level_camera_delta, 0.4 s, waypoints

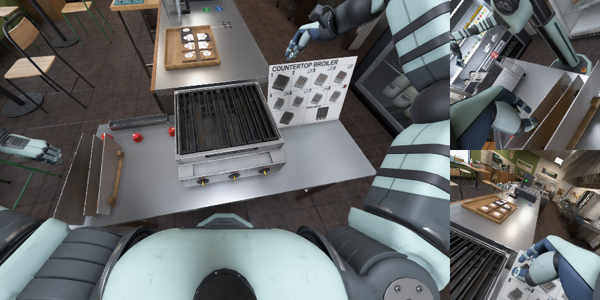R 213 277 519, -42 91 1, 0 -1 100, 5, tips 13 27 104, 13 51 105, 5 37 62, -8 34 55. L -555 448 208, 0 100 0, -100 0 -1, 4, tips 12 -27 104, 13 -51 105, 6 -37 63, -8 -34 56. Base. Head 0 60. Camera 1388, 0 87 49, 100 0 0

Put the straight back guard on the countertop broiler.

R501500500500500500501t500500500i500500500m500500500r500500500 L501500500500500500511t500509502i500488502m499500507r500501504 B500500500
